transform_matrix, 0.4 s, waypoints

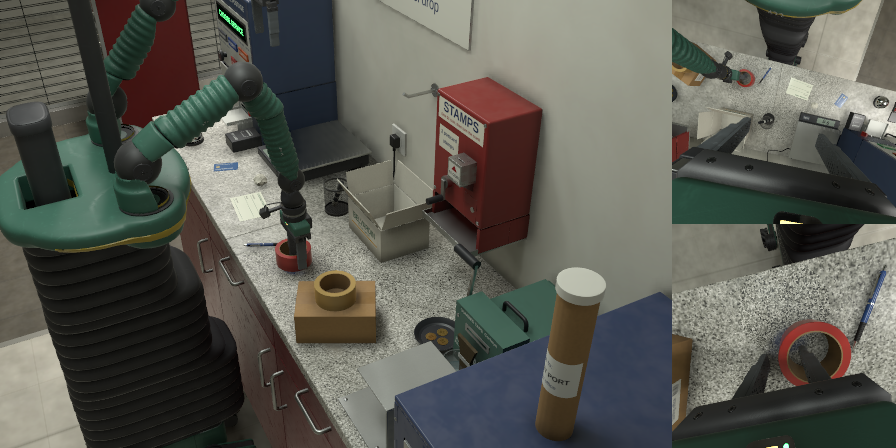R 438 -204 37, 0 0 -100, -1 100 0, 50. L 511 98 584, 0 0 -100, 0 100 0, 110. Base. Camera -124 -1774 1275, 33 76 -56, 90 -42 -4
right matrix: -1.000 -0.007 0.001 0.438 -0.007 1.000 0.000 -0.204 -0.001 0.000 -1.000 0.037; gripper: 0.050
left matrix: -1.000 0.000 -0.002 0.511 0.000 1.000 0.001 0.098 0.002 0.001 -1.000 0.584; gripper: 0.110
base: 0.000 0.000 0.000

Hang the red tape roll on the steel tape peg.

right matrix: -1.000 -0.007 0.005 0.438 -0.007 1.000 0.000 -0.204 -0.005 0.000 -1.000 0.025
left matrix: -1.000 0.000 0.000 0.511 0.000 1.000 0.002 0.098 0.000 0.002 -1.000 0.584
base: 0.001 0.000 0.000
